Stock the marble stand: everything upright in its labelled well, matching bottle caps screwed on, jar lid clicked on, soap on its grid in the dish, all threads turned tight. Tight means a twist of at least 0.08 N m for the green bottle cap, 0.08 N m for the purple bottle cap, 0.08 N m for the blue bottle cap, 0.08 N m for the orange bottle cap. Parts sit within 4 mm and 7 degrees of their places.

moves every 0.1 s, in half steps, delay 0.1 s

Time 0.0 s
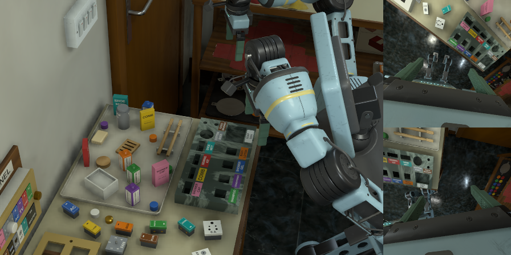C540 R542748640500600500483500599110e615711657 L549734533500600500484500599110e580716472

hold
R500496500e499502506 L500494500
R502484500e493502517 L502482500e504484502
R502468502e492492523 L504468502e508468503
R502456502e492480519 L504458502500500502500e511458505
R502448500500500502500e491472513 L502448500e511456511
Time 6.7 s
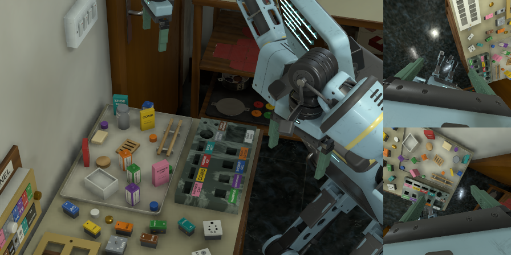C540 R482724612493600499462498592110e544692658 L561705473499600501433499574110e617688436

R482526518497518510500e513506513
R480530518497520512500e515508515
R480532520497520514500e518508516
R482536520495520514500e518510518
R482538520493520513500e518512518
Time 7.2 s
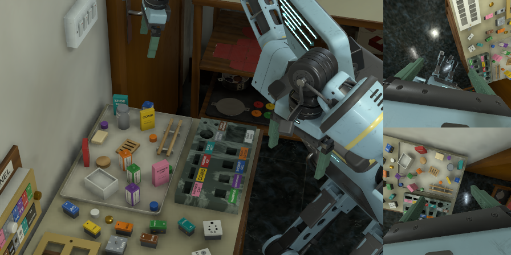C540 R477732617481598499479497598110e548694662 L561705473499600501433499574110e617688436

R482542520491522513500e520514520
R482544520491522515500e520514520
R484544518489520515500e522516520
R483546516487520515500e522518520
R485550513488520517500e522520522
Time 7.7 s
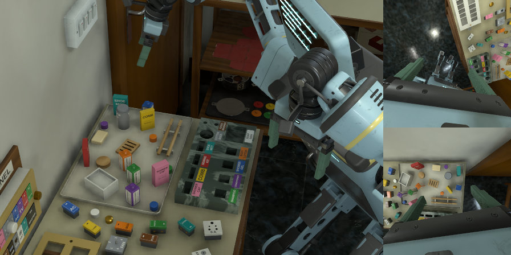C540 R472744622467594496500504600110e554698667 L561706473499600501433499574110e617688436

R485552511486518517500e522520522
R485552507484516520500
R484550503484514522500
R484548499482512524500
R481540494480506526500
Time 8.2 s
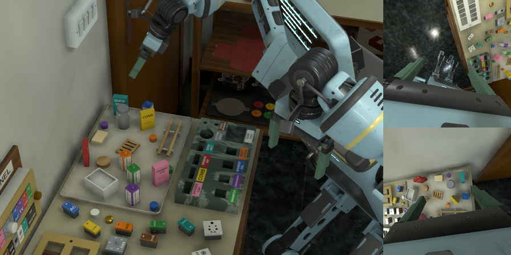C540 R468758624449585489513521597110e559703673 L561705473499600501433499574110e617688436

R483532486479500530500
R482522476479492532500
R481510466479484534500
R480498454479476538500
R481484442482466542500
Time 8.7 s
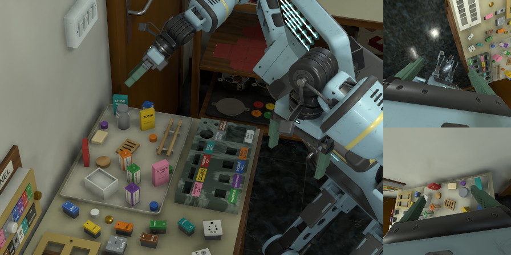C540 R463765618429563469497542591110e564710677 L561705473499600501433499574110e617688436

R484472433486460545500e487548515
R487464425491456551500e477554512
R493458418495450555500
R500456414499448556500
R508456411501448560500
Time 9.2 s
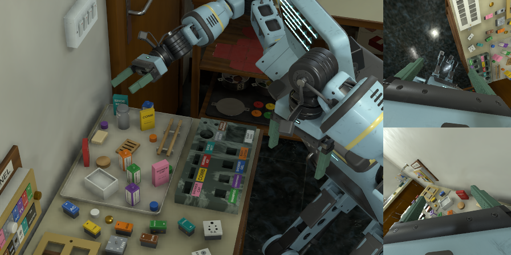C540 R460756597430524432442536573110e559724681 L561705473499600501433499574110e617688436

R518458408506448564500e443562491
R530464407508448564500e440558485
R540472406510448565500e438550480
R548484411512448565500e435538472
R555494417516448563500e435526466
